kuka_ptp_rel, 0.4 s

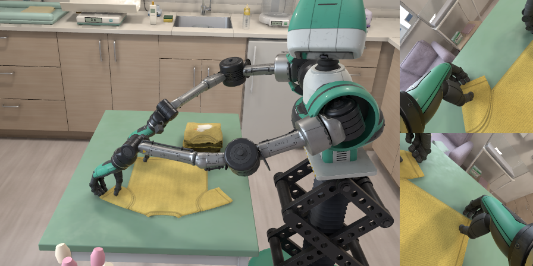R joints 87 24 -95 71 -130 56 -118, 666 -83 16, 0 0 -100, 100 -1 0, 28, tips 15 26 124, 21 69 125, 4 69 125, -12 69 122, -28 71 109. L joints 72 10 -45 38 45 -54 -4, 733 126 16, -1 2 -100, -94 35 1, 28, tips 15 -25 124, 21 -68 125, 4 -68 125, -12 -69 122, -28 -71 109. Torso joints 225. Base. Camera 439 1315 850, 0 -89 -46, -100 -2 3

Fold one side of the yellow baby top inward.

R: PTP_REL {A1 -0.12, A2 -0.31, A3 0.09, A4 -0.75, A5 0.70, A6 -0.10, A7 -0.69}
R: GRIP(28.8)
L: PTP_REL {A1 -0.16, A2 -0.02, A3 -0.01, A4 -0.02, A5 -0.05, A6 0.16, A7 0.00}
L: GRIP(18.3)
L: SET_thumb({thumb_x 0.3, thumb_y -9.4, thumb_z -1.8})
L: SET_index({index_x 0.0, index_y 4.6, index_z -1.3})
L: SET_middle({middle_x 0.0, middle_y 2.1, middle_z -0.5})
L: SET_ring({ring_x 0.0, ring_y 4.9, ring_z 0.0})
L: SET_little({little_x -0.1, little_y 4.3, little_z 0.0})
